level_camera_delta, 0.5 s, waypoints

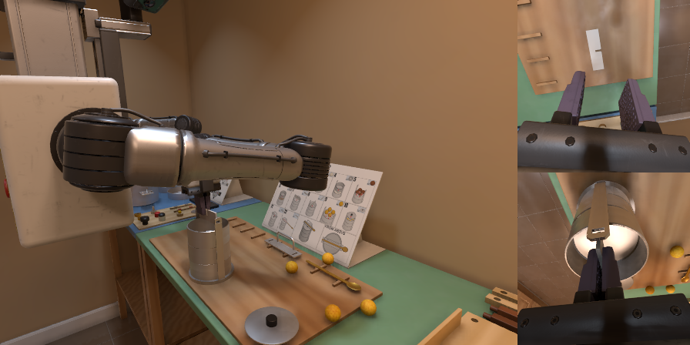R -162 277 816, 4 100 -6, 82 0 57, 3. L -237 231 1060, 9 95 -29, -96 0 -29, 42. Base. Camera 1331, -1 21 98, 100 3 0

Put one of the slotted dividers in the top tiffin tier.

R498509502500500500499 L500500500 B500499501
